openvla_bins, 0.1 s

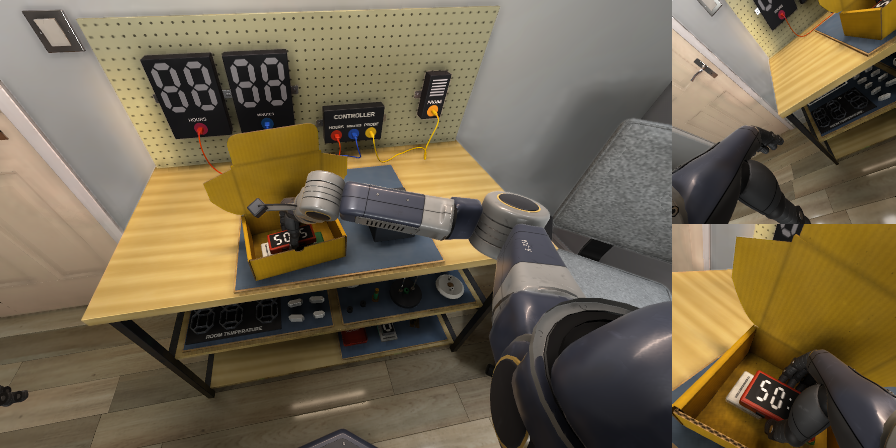R -112 27 664, -19 72 67, -33 -69 65, 49, tips 15 10 124, 21 74 125, 4 74 125, -13 75 121, -28 88 110. L -448 291 364, 0 70 72, 34 68 -66, 96, tips 15 12 123, 21 -106 124, 4 -106 125, -13 -107 122, -28 -104 102. Base. Head -20 46. Camera 553, 0 -70 -72

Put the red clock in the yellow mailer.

128 130 130 128 128 128 91 128 126 128 128 129 128 128 129 128 128 128 128 128 128 128 128 128 128 128 128 128 255 128 128 128 128 128 128 128 128 128 128 128 128 128 128 128 128 128 128 128 128
